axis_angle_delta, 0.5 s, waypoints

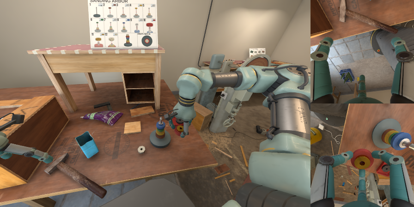R 365 -293 930, 0 0 -100, 92 -39 0, 52, tips 0 -33 146, 30 17 146, -29 17 146. L 398 268 986, 0 0 -100, 0 -100 0, 142, tips 0 82 147, 71 -41 147, -71 -41 147. Base. Head -25 33. Camera 105 -38 1301, 76 -35 -55, -42 -91 0

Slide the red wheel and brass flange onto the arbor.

right position: 10.0 4.7 3.8; rotation: -0.54 0.84 -0.10 0.3; gripper: 3.7; thumb: 0.0 0.9 -0.2; index: -1.1 -0.6 -0.4; middle: 1.1 -0.6 -0.3
left position: 0.1 0.1 0.0
base: 0.0 0.0 0.0
